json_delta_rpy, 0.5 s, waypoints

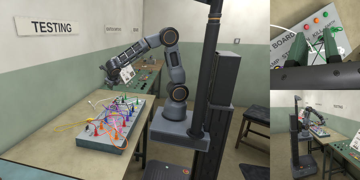R 474 17 190, 32 -55 -77, -29 -83 47, 29. Base. Camera 35 958 532, 27 -90 -34, -96 -29 2

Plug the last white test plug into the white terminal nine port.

{"arm": {"position": {"x": 44.8, "y": -22.1, "z": -13.1}, "rotation": {"roll": -11.7, "pitch": 16.3, "yaw": 25.5}}}
